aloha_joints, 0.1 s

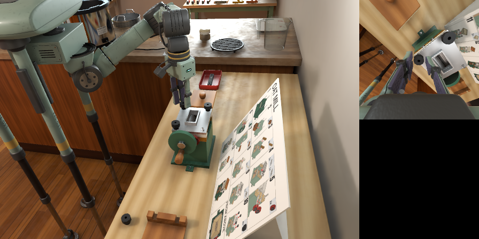R joints -34 114 72 103 -118 -101 -118, 632 -178 170, 0 0 -100, 68 -73 0, 31. Torso joints 618. Base. Camera 750 -908 645, -15 79 -60, 99 12 -9
[-0.593, 1.994, 1.258, 1.795, -2.061, -1.755, -2.067, 0.26, 0.618, 0.000, 0.000, 0.000]

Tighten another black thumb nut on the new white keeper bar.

[-0.594, 1.993, 1.261, 1.797, -2.061, -1.751, -2.470, 0.12, 0.619, 0.000, 0.000, 0.000]
